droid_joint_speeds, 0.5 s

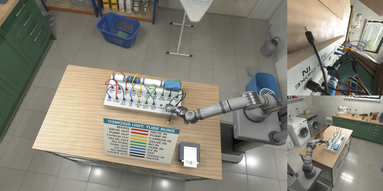R joints -24 50 -5 72 -70 45 43, 655 60 80, 11 -75 -66, 99 15 0, 2, tips 15 29 104, 13 50 105, 5 37 53. Torso joints 564. Base. Camera 769 577 1191, 6 -45 -89, -99 -16 2

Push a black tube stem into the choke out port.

[-0.01, 0.01, -0.01, 0.01, -0.01, 0.00, 0.02, 1.00, -0.004, -0.020, 0.008, -0.004, 0.018, 0.008, 0.000, 0.000, 0.000, 0.000, 0.000, 0.000, 0.000]
